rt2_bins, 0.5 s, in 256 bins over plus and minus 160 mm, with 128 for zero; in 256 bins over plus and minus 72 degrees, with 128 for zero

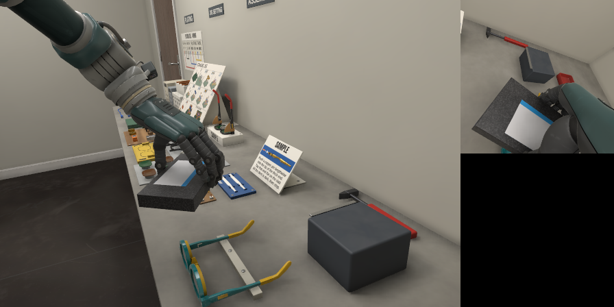R 362 -419 164, 0 0 -100, 62 -78 0, 85, tips 16 -1 125, 21 100 126, 4 98 125, -13 98 122, -27 96 106. Base. Camera 130 -868 382, 55 76 -35, 79 -61 -7

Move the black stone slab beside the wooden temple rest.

0 132 207 88 129 129 161 69 128 128 128 128 128 128 128 128 128 128 128 128 128 128 128 128 128 128
